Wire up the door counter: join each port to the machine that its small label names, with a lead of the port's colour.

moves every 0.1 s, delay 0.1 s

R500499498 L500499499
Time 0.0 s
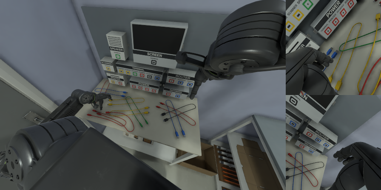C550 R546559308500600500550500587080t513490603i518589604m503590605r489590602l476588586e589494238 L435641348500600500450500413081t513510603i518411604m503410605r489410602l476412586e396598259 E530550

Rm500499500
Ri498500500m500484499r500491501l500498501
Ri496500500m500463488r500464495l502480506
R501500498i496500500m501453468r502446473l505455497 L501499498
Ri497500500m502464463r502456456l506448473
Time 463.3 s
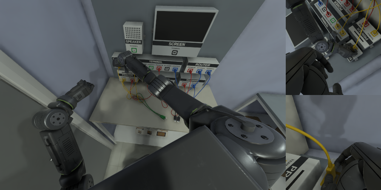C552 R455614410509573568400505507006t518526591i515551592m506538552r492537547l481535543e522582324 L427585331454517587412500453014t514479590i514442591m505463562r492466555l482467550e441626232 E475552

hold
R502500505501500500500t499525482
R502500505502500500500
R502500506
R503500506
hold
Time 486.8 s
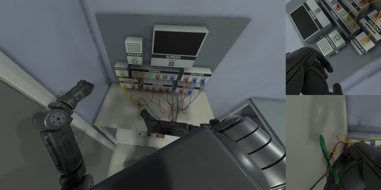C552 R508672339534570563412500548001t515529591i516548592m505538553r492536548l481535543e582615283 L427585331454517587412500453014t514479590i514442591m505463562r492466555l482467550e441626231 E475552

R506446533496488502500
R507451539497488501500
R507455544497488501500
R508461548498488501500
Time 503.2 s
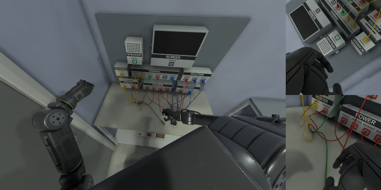C552 R539667326457590492484501599010t514523590i515556592m505536562r491534555l482533550e614585272 L427585331454517587412500453014t514479590i514442591m505463562r492466555l482467550e440626231 E475552

R506518490500534498500
R505518490500534498500e464543443
R504518490500533498500e458540449
R503518489500533498500e453537454
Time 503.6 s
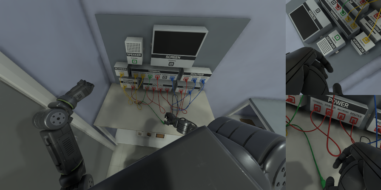C552 R542673324459591509525501597010t514523590i515556592m505536562r491534555l482533550e605601251 L427585331454517587412500453014t514479590i514442591m505463562r492466555l482467550e440626231 E475552

R503518490500533499500e450534459
R502517490500532499500e449529466
R501515492500528499500e454523476
R500512493500522499500
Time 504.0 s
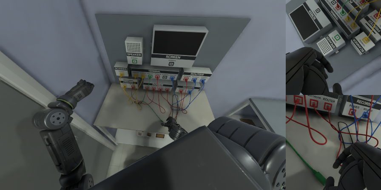C552 R545679321467591524561501579010t514523590i515556592m505536562r491534555l482533550e589612237 L427585331454517587412500453014t514479590i514442591m505463562r492466555l482467550e440626232 E475552

R499507496500513499500
hold
hold
hold
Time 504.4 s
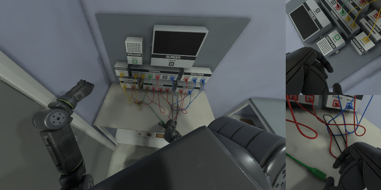C552 R546682320474592530576500566010t514523590i515556592m505536562r491534555l482533550e580617232 L427585331454517587412500453014t514479590i514442591m505463562r492466555l482467550e441626232 E475552

R500500499
hold
R496502504501502500500
R490506512501505500500
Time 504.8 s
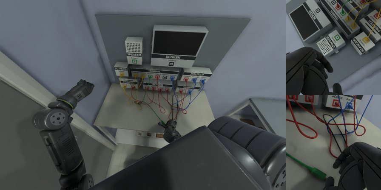C552 R545683319474592530576500565010t514523590i515556592m505536562r491534555l482533550e580617232 L427585331454517587412500453014t514479590i514442591m505463562r492466555l482467550e441626232 E475552

R486510517501507501500
R487512515500506501500e481513517
R491512510500504500500e492508517
R496512504e501504515
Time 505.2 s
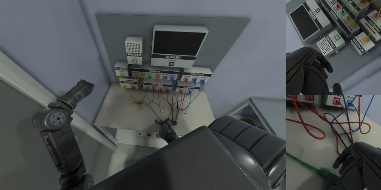C552 R541686325475591533580500560010t514523590i515556592m505536562r491534555l482533550e573621236 L427585331454518587412500453014t514479590i514442591m505463562r492466555l482467550e441626231 E475552

R499509501e503502510
R500505499e503501505
hold
hold
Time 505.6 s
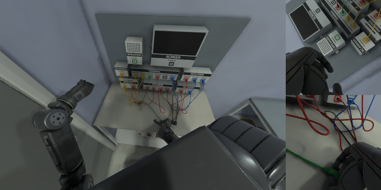C552 R540689326476591533581500559010t514523590i515556592m505536562r491534555l482533550e573622240 L427585331454517587412500453014t514479590i514442591m505463562r492466555l482467550e441626232 E475552

R500500499
hold
Rt500505500i500495500
hold
Ri501495500
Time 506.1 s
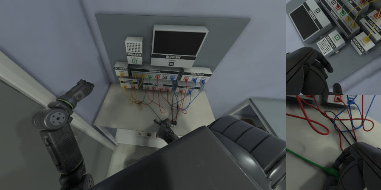C552 R541689326476591533581500559007t514525590i515554592m505536562r491534555l482533550e573622240 L427585331454517587412500453014t514479590i514442591m505463562r492466555l482467550e441626232 E475552

Ri501495500
Ri501495500
Rt500501500i500499500
Rt501502498i501495497
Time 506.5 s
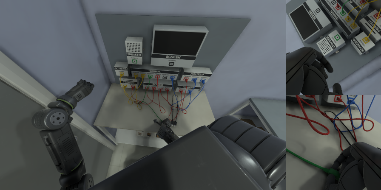C552 R541689326476591533581500559002t514528591i516549592m505536562r491534555l482533550e573622240 L427585331454517587412500453014t514479590i514442591m505463562r492466555l482467550e441626232 E475552

Rt502513492i503486490m500500498r500500498l500501498
Rt503521485i505479483m500500497l501500498
Rt503524483i505478481r500500498l501500498
Rt503522486i505479484m500500497r500500498l501500498
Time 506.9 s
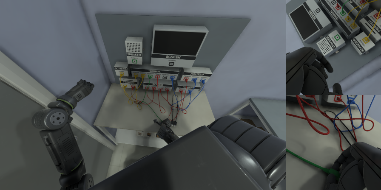C552 R541689326476591533581500559001t515528590i515548591m505536560r491534554l482533548e573622240 L427585331454517587412500453014t514479590i514442591m505463562r492466555l482467550e441626232 E475552

Rt502517490i504482489r500500498
Rt501513493i502486492m500500497r500500498l500500498
Ri503486491r500500498l500500498
Rt502516490i503484489m500500497r500500498
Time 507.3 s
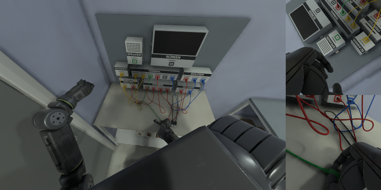C552 R541689326476591533581500559001t515529590i516548592m505536557r492534551l482533546e573622240 L427585331454517587412500453014t514479590i514442591m505463562r492466555l482467550e441626232 E475552

Rt501512493i502487492r500500498l500500498
R500494499500499500500m500500498r500501498
R499482499500497500500m500501498r500501498l500501498
R497474500500490500500t501509495i502490494r500501498
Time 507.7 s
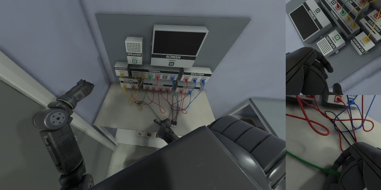C552 R540688326476591533580500560001t514528590i515548592m505536554r492534549l482533544e574622240 L427585331454517587412500453014t514479590i514442591m505463562r492466555l482467550e441626232 E475552

R493474501500481500500t501504498i501494497
R490479502500473500500i501495497m500501499r500501499l500501499e538483515
R488483503500469501500e541481522
R486487504500468501500t500506498i501494497l500501500e539480528
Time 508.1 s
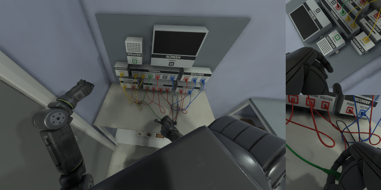C552 R538680326469592526564500577002t515528590i515547592m505538552r492535547l482534543e582618241 L427585331454517587412500453014t514479590i514442591m505463562r492466555l482467550e441626232 E475552

R483492504500468501500e534482532
R480496505500468500500t500508497i501493496e528483538
R479498505500468500500i502492496m500500501e524483542
R479499505500468500500t501508496e520482546
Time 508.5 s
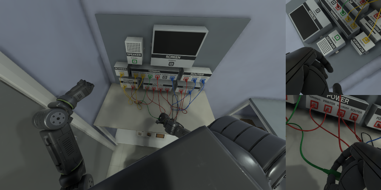C552 R531677327462591512531500595002t514528590i515548592m505538552r492536547l482535543e594612252 L427585331454517587412500453014t514479590i514442591m505463562r492466555l482467550e440626231 E475552

R479499505500468501500e517481549
R479499505500467501500
R478499505500467501500
R479500505500468500500
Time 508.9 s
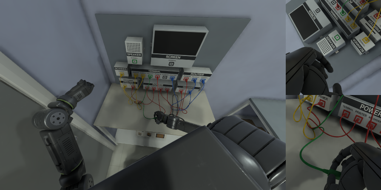C552 R523677329460591497492500600002t514528590i517547592m505538553r492536547l482535543e600606268 L427585331454517587412500453014t514479590i514442591m505463562r492466555l482467550e440626231 E475552

R479500506500468500500
R481504505500468500500t502507497
R484508504500468500500
R488513503500469500500
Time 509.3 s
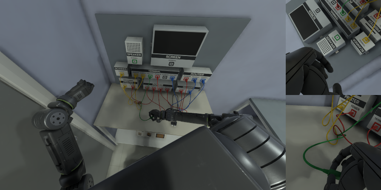C552 R516679329464591482454500589002t514528590i517547592m505538553r492536547l482535543e599599287 L427585331454517587412500453014t514479590i514442591m505463562r492466555l482467550e441626231 E475552

R491514503500471500500
R493515504500473500500
R495513505501476500500
R497512506501480499500
